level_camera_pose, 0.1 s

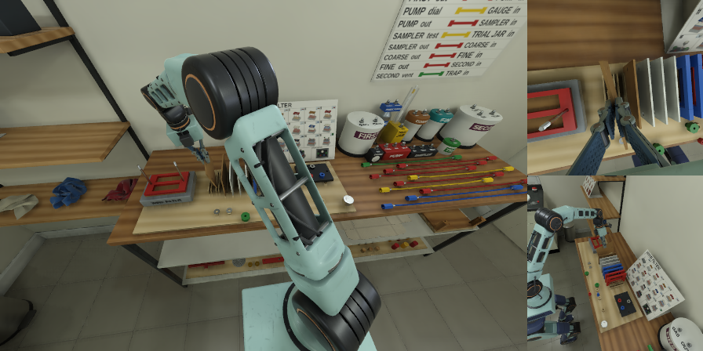R -235 462 528, 13 97 20, 95 -18 26, 4. Base. Camera 638, 0 73 69, 100 0 0
R441616382513597520595482526004 B500500500

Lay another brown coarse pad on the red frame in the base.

R435612378522588541585462536000
